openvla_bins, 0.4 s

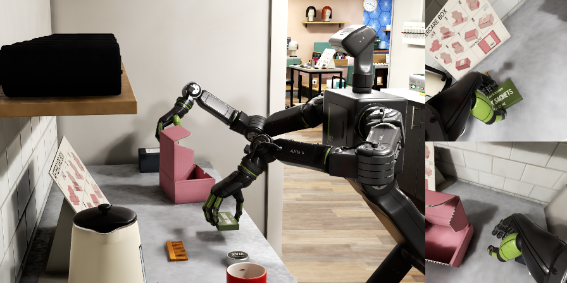R -154 0 2166, 14 96 -26, -98 10 -16, 26, tips 15 27 124, 21 67 126, 4 68 126, -12 68 121, -28 70 109. L 32 209 1595, -1 98 21, 98 -3 18, 51, tips 16 -15 124, 21 -81 125, 4 -81 125, -12 -81 121, -28 -78 109. Base. Camera 576, 0 -98 -20

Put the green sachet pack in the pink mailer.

128 128 128 128 128 128 69 128 128 128 128 128 128 128 128 128 128 128 128 128 128 128 129 121 129 128 127 128 96 127 128 128 128 128 128 128 128 128 128 128 128 128 128 128 128 128 128
